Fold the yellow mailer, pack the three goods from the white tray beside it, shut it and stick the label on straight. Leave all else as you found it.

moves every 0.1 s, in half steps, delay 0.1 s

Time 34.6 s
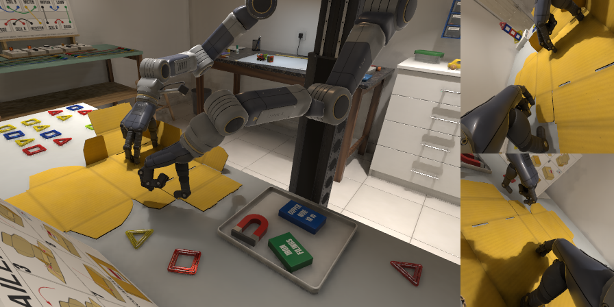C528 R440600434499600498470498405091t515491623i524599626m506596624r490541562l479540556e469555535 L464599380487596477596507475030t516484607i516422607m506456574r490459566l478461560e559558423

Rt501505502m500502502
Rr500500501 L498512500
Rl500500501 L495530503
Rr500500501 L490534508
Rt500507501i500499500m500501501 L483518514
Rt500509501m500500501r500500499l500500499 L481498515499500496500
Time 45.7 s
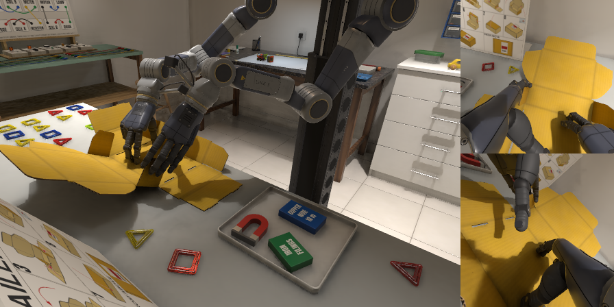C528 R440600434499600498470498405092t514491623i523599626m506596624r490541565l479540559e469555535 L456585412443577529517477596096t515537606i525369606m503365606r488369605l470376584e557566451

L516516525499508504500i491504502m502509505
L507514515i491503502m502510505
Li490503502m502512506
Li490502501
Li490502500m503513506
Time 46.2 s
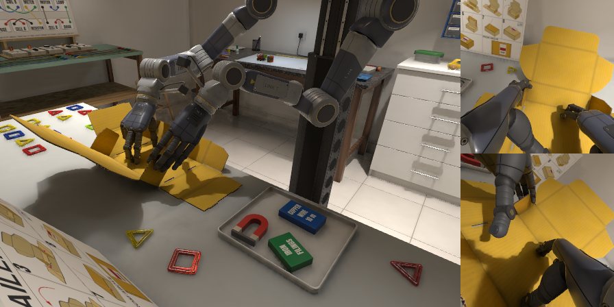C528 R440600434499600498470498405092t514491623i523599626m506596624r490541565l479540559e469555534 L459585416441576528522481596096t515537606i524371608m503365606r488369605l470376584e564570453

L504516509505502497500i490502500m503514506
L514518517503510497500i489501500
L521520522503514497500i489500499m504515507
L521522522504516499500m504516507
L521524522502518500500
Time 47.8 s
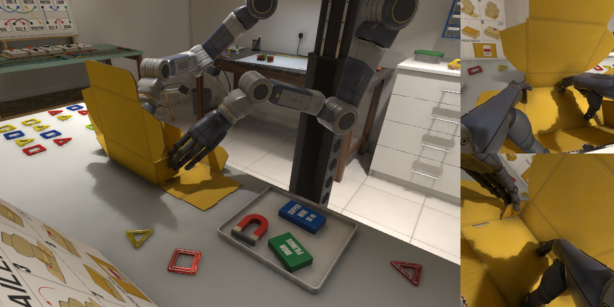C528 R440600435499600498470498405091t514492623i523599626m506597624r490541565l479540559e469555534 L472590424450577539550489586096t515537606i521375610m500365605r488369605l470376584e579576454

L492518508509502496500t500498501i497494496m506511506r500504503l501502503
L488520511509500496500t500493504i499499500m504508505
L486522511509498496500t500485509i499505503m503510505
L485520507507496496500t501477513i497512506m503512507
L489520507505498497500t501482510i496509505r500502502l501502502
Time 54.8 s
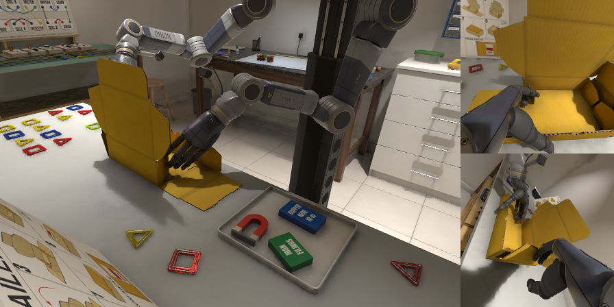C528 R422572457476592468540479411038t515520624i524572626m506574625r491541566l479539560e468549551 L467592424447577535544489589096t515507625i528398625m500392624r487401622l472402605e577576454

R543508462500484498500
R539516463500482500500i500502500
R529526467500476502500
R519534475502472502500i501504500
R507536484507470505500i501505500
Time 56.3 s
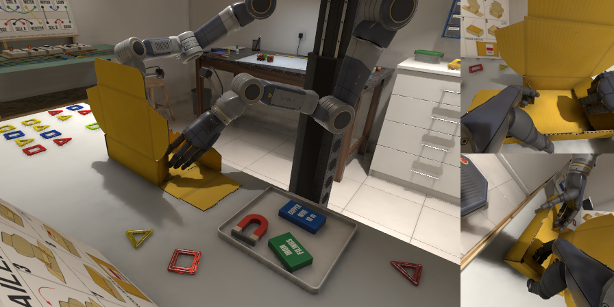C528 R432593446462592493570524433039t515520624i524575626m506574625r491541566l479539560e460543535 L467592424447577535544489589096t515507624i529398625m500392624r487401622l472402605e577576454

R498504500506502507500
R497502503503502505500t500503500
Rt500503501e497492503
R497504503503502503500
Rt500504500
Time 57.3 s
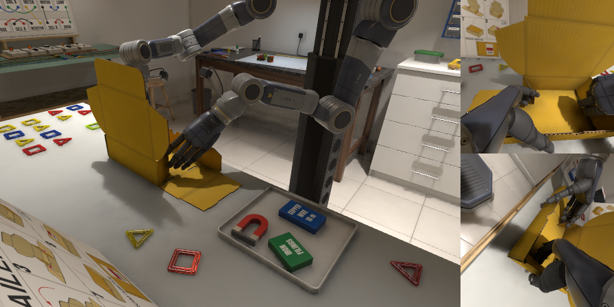C528 R430594447456590499566532432029t515532625i524576626m506575626r491541566l479539560e459541534 L467592424447577535544489589096t515507624i528398625m500392624r487401622l472402605e577575454

R497506503t501506498i499495499m500495499r500500499l500501499
R495506503l500501498
R495506503r499500498
hold
Rt500503499l500500499
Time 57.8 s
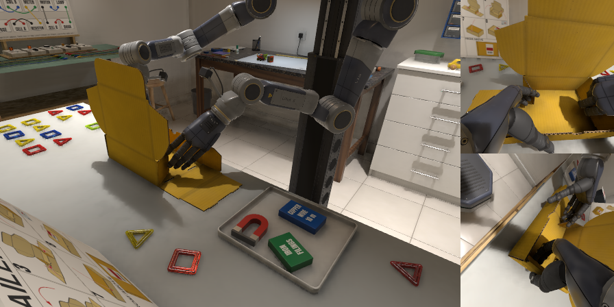C528 R430595447456590499566532432025t515535624i524574625m506574625r490540564l479540558e459542535 L467592424447577536544489589096t515507624i528398625m500392624r487401622l472402605e577575454

Rr500500499
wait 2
R497502503500500500500
R497502503500498498500
R495500503500498498500
R497498503498500498500i500496500
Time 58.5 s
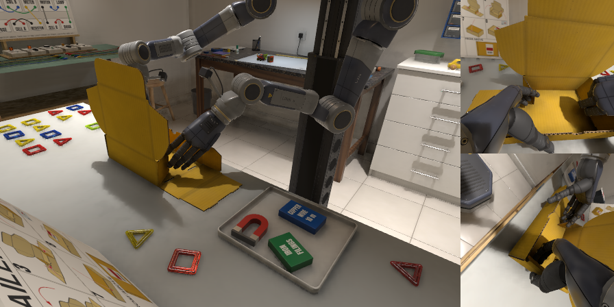C528 R430595447457590498567530432024t515535624i524574625m506574625r490540563l478540557e459542535 L467592424447577535544489589096t515507624i529398625m500393624r487401622l472402605e577575454

R497498503497500497500
hold
Rm500495498
R496498501500500500500i499495499
hold
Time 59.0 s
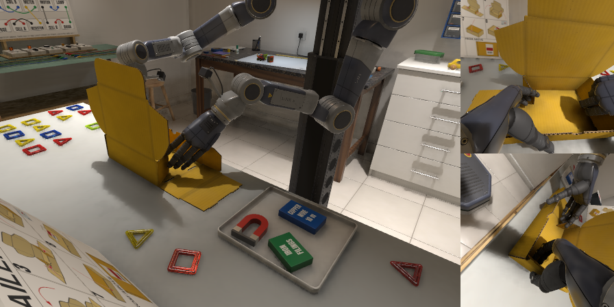C528 R430595447459591496568528432024t515535623i524575626m506574625r490540563l478540557e459542535 L467592424447577535544489589096t515507624i529398625m500393624r487401622l472402605e577575454

Rt500503499
Rt500504499i500495499r500501499
Rt500505499i500494499m500495499l501500499
R498498502500500500500t500506499m500494499
R497492503497498497500t500507498i499493499r500500499
R495488503495498495500t501508498i499492499m499492498l500500499
R495486503495498495500t501509497i499491499m499492498r500500499
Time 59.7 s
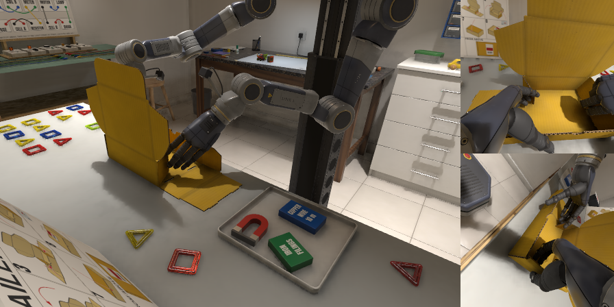C528 R430594447461592494569525433022t515537624i524574625m506573625r490541562l479540556e459542535 L467591423447577535544489589096t515507624i528398625m500393624r487401622l472402605e577575454

R495486503494496493500t501509497i499491498m500491497
R495490505492494490500t501510496i499490498m500490497r500500499
R493494506486494485500t501511496i499489498l500501499
R493494506486494483500t501512496
R495496505489494486500t501512496i499489498m500490497r500501499
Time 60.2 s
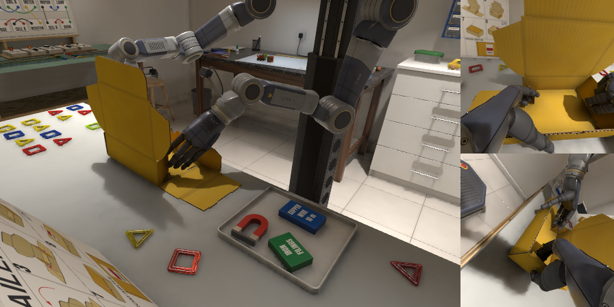C528 R429592448471594484575511434017t515539623i524572625m506570625r490541561l478540555e460543536 L467591423446577536544489589096t515507624i528398625m500393625r487401622l472402605e577575454

R497506503t501513495i499489497m500490497 Lt500502499i493499499m504499499r500496499l500497499
R498514502498500498500t501514494i499488497m500489496r500501499l501500499 Lt500499500i492500500m503502501r500501500l501500500
R500516502t501516494i499488497 Lt500507498i494494498m503494497r500486496l500493496
R500514500t501517493i499488497r500500499 Lt500510496i492490496m503496498r500488497l500492495
Rt501518493m499490496l500500499 Lt500516493i491486492m504491495r500485495l500487491
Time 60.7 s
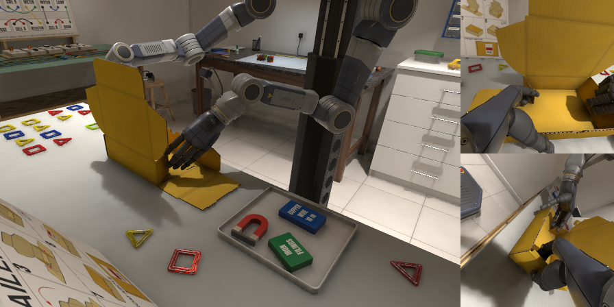C528 R428595448476595479576505435014t515539623i524569625m507568624r490542559l479541554e461545535 L467592424447577536544489589096t515510624i529396625m500391623r487394620l472398603e577575454

Rt501519492i499488497m499489496r500500499 Li490484490m504491495
Rt502520492 Li489484490m505492495
Rt502521491i498487496m500489496 Lt500502499i488490493m506497498l499495496
R500500500500500500500 L500500500500500500500i487493495
Rt501522490i498485495m500488495r500500499l500501499 Lt500499499i486495496m507503502
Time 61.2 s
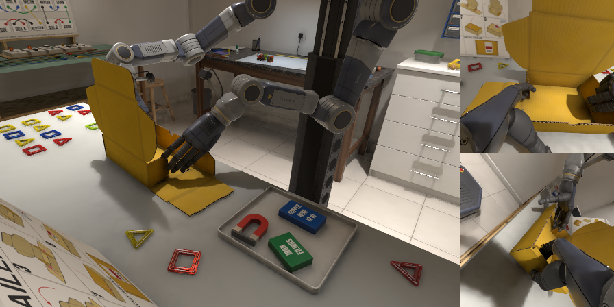C528 R428595448476595479576505435013t516540623i523569625m506567624r490543558l478541553e461545535 L468593424447577536544489589096t515523618i527382616m500378616r487383616l473389598e577575454

Li487497498m508505503
Rt501524489i499484495m499487495 Lt500499500i487498499m508508505
Li487499499m511510505
Rt501525488i499483495m499486494 Lt501500500i487501499m512511505
Rt502526487m500486494r500500499l500500499 L502504500i487502500m513513505
R506506501 L504510499508500498500i487502500m514514505
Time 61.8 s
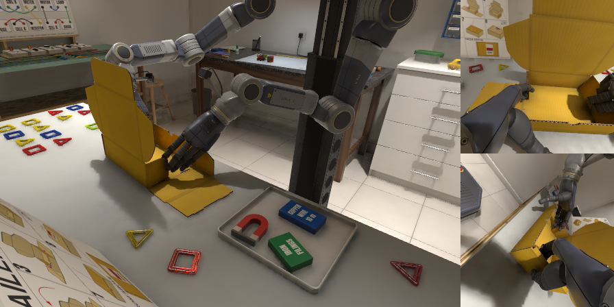C528 R428595448476595479576505435012t515541622i524569625m505566624r490543557l478542552e461545535 L467592424447578535544490589096t515523617i523380616m498377616r487384616l473388597e577575454

R506510501 L504516499512500497500t499500500i487502500m514515505
R507510503 L504518501m515516505
L505520503t501500500i485502499m513517505
R506510501 Lt500500501i484502499m513518505
Lt500500501i483502499m514518505
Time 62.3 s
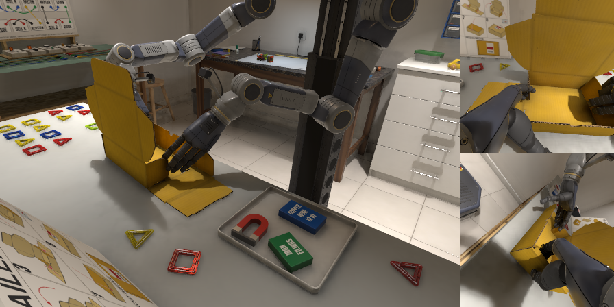C528 R428595448475594478575505435011t515541622i524568625m506566624r490543556l478542551e462546536 L468592423447577536543488589096t515522617i525383618m500379618r487384616l472388597e577575454

Rt501524488i498485495m500488494r499501499 Lt499500500m514519505
R502512500502506498500t500518492i499488496m500491496 Li482502498m514520505
R500516500499516496500t499513495i499491497m500493497 Lm515521505
R498522500499512496500t499510496i499493498m500495498 Li481502498m515522505
R498528500t499509498i499494499m500496499 Li480502498m515523505
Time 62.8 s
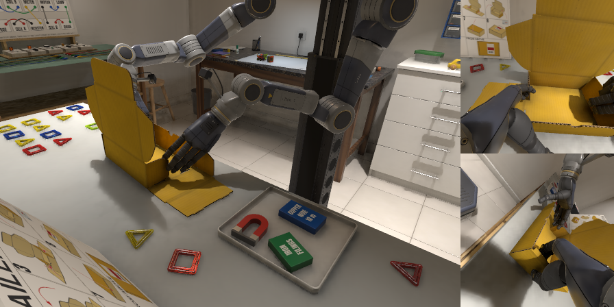C528 R428595448475595479572504430012t515540623i524567624m506566624r489544556l478542551e462547536 L468592423447577535543489590096t515522618i524384618m500379618r487384616l472388597e577575454

R497534503500500498500t502512496i499496499m500497499 Lm515524505
R497538503t502511497i499497500m500498500 Li479502498m516525505
R495538505503502495500t502511496m500499500 Lm516526505
Ri500498500 Li478502498m516527505
Rt502510497 Lm516528505
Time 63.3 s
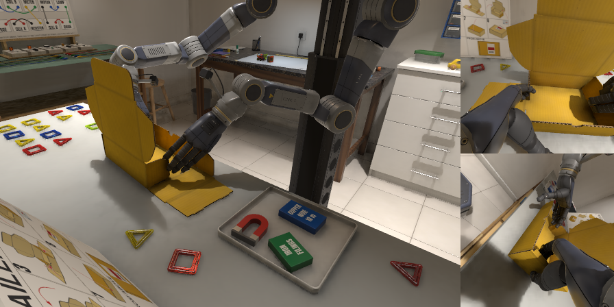C528 R428595447475594477571502429013t515537624i523566625m506565624r489544554l478542551e463548536 L468592422447577535543489590096t515522618i524385618m500379618r487383616l472388596e577575454

R495538505i500499500 Lm517529505
Rm499500500 Lm517529505
Lm517530504
R495538505503500495500t501510497 Lm517531504
R497540505501500494500 L497520507
R500542502500500490500m501500500 L495520505m516532504
R502544500499498488500 L493520504i478500496m516532503
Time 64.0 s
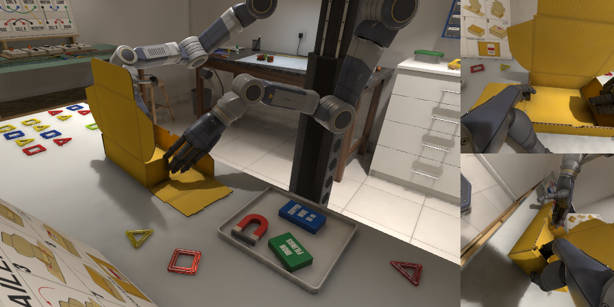C528 R428595447475594476571501430015t515536624i523566625m505565624r489543554l478542551e463548536 L468592422447577535543489590096t515522618i524387620m500381619r487383616l472387596e577575454

R503544497497498488500 L492520502i478498496
R505546497497496488500 Li478497495m516531503
R507548494497496488500 Li478495494
R507548494500498490500 Li477494493
R507548496 Li477493493
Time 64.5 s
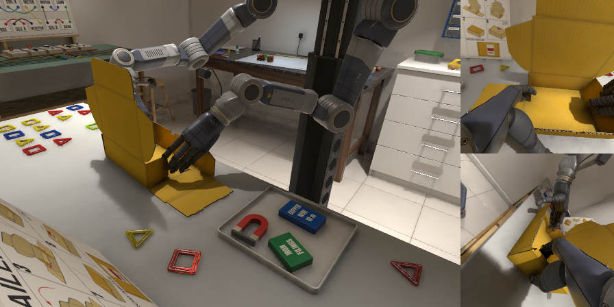C528 R429596446480593470572493431018t515532625i523566625m506565624r489543554l478542551e464549535 L467592422447577535543489590096t515522618i524389621m500384619r487383616l472387596e576575454

Li477492492
Li477491492
Li477490491
hold
Li477489491
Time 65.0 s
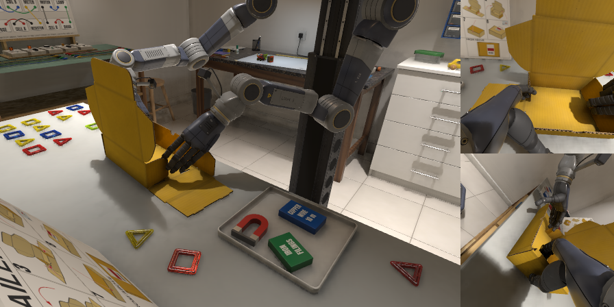C528 R429596446481593470572493431019t515532625i523566625m506565624r489543553l477542551e464549535 L467592422447577535543489590096t515522618i525389620m500384619r487383616l472387596e576575454

Li477488490
Rt502517495m500499500
R506548499510500492500t502519494i500498499m500498499 Li477487489
R506550501516500490500
R505550503518502490500 Li476486489
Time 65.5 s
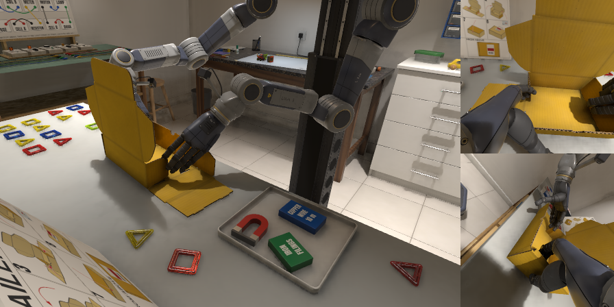C528 R429596446481594473572495431018t514532625i523565624m506564623r489543553l477542551e464549535 L467592422447577535543489590096t515522618i525388620m500383619r487383616l472387596e576575454

R503552505518502490500 Li476486488m516531504
R504554507520502489500t504519494
R502554508520502489500 Li476486487
R502554508514502491500
Li476485487m516532504
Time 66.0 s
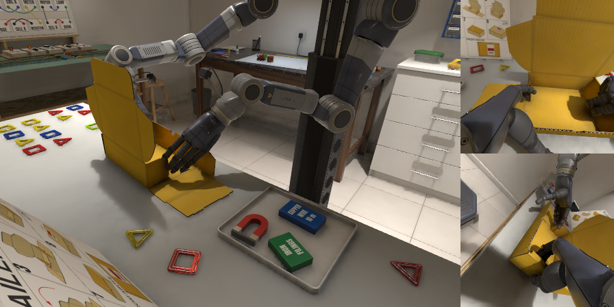C528 R430596447481597485571503430017t510533624i523564624m506564623r489543552l477542551e461545532 L468592422447577535543489590096t515522618i525387620m500383619r487383616l472387596e576575454

R500552508 Li476485486
Li476484486
hold
Li476483485
Li476483485
Li476482485
Rt507521494i500497500m500498500r500500504 Li476481485
R500548508510502492500t508531487i499492498m499493498r500500505e500500492 Li476481484m516533504
R498542509513504495500t509537483i499489496m499490496
